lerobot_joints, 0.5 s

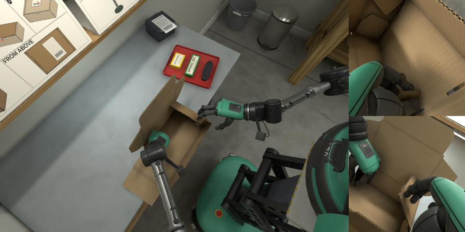R joints 10 43 -51 134 -14 -56 65, 389 -32 114, 35 28 -89, 90 17 40, 71, tips 15 5 124, 24 92 125, 6 89 125, -10 40 66, -21 39 60. L joints 43 40 -55 88 66 -59 -58, 512 148 20, 26 21 -94, -9 98 19, 0, tips 23 -39 125, 25 -52 124, 4 -45 120, -10 -43 56, -21 -42 51. Torso joints 313. Base. Camera 355 321 814, 20 -38 -90, -83 -55 5
{"right_j1.pos": 10.1, "right_j2.pos": 42.9, "right_j3.pos": -50.6, "right_j4.pos": 133.6, "right_j5.pos": -13.5, "right_j6.pos": -55.7, "right_j7.pos": 65.3, "right_grip.pos": 74, "right_thumb_x.pos": 15.0, "right_thumb_y.pos": 5.0, "right_thumb_z.pos": 124.2, "right_index_x.pos": 23.9, "right_index_y.pos": 92.2, "right_index_z.pos": 125.3, "right_middle_x.pos": 6.4, "right_middle_y.pos": 89.0, "right_middle_z.pos": 125.0, "right_ring_x.pos": -9.6, "right_ring_y.pos": 40.4, "right_ring_z.pos": 66.4, "right_little_x.pos": -21.5, "right_little_y.pos": 39.0, "right_little_z.pos": 60.0, "left_j1.pos": 43.3, "left_j2.pos": 39.7, "left_j3.pos": -54.9, "left_j4.pos": 87.8, "left_j5.pos": 65.8, "left_j6.pos": -59.4, "left_j7.pos": -57.6, "left_grip.pos": 0, "left_thumb_x.pos": 22.6, "left_thumb_y.pos": -39.0, "left_thumb_z.pos": 124.5, "left_index_x.pos": 24.8, "left_index_y.pos": -51.9, "left_index_z.pos": 124.1, "left_middle_x.pos": 4.4, "left_middle_y.pos": -44.8, "left_middle_z.pos": 120.5, "left_ring_x.pos": -9.9, "left_ring_y.pos": -43.5, "left_ring_z.pos": 55.9, "left_little_x.pos": -21.3, "left_little_y.pos": -41.7, "left_little_z.pos": 50.5, "t1.pos": 313.4, "forward.pos": 0.0, "left.pos": 0.0, "turn_left.pos": 0.0}

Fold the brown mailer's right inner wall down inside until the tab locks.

{"right_j1.pos": 3.7, "right_j2.pos": 40.5, "right_j3.pos": -53.1, "right_j4.pos": 126.6, "right_j5.pos": -40.6, "right_j6.pos": -44.0, "right_j7.pos": 74.3, "right_grip.pos": 77, "right_thumb_x.pos": 15.0, "right_thumb_y.pos": 3.0, "right_thumb_z.pos": 124.3, "right_index_x.pos": 24.3, "right_index_y.pos": 93.4, "right_index_z.pos": 125.3, "right_middle_x.pos": 6.5, "right_middle_y.pos": 90.2, "right_middle_z.pos": 125.0, "right_ring_x.pos": -9.7, "right_ring_y.pos": 40.4, "right_ring_z.pos": 66.6, "right_little_x.pos": -21.2, "right_little_y.pos": 39.3, "right_little_z.pos": 59.4, "left_j1.pos": 43.3, "left_j2.pos": 38.7, "left_j3.pos": -55.4, "left_j4.pos": 85.3, "left_j5.pos": 66.2, "left_j6.pos": -59.3, "left_j7.pos": -58.7, "left_grip.pos": 0, "left_thumb_x.pos": 20.3, "left_thumb_y.pos": -74.3, "left_thumb_z.pos": 106.3, "left_index_x.pos": 20.0, "left_index_y.pos": -37.7, "left_index_z.pos": 117.2, "left_middle_x.pos": 5.1, "left_middle_y.pos": -38.7, "left_middle_z.pos": 116.7, "left_ring_x.pos": -10.1, "left_ring_y.pos": -43.5, "left_ring_z.pos": 55.6, "left_little_x.pos": -21.5, "left_little_y.pos": -42.0, "left_little_z.pos": 50.5, "t1.pos": 313.3, "forward.pos": -0.1, "left.pos": 0.0, "turn_left.pos": 0.0}
